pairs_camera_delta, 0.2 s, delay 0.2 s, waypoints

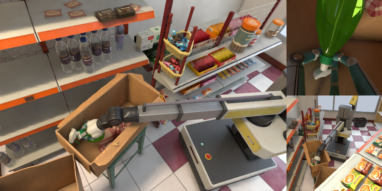R -313 212 915, -75 48 45, 18 81 -56, 18, tips 0 -40 146, 4 1 146, -6 4 146. Camera 1508, 9 -62 -78

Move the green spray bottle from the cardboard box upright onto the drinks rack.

position x=+11 y=-1 z=-4 rotation rx=-0.4 ry=-0.1 rz=+0.1 grip=+16 thumb thumb_x=+0 thumb_y=+32 thumb_z=-12 index index_x=-34 index_y=-19 index_z=-35 middle middle_x=+33 middle_y=-21 middle_z=-35
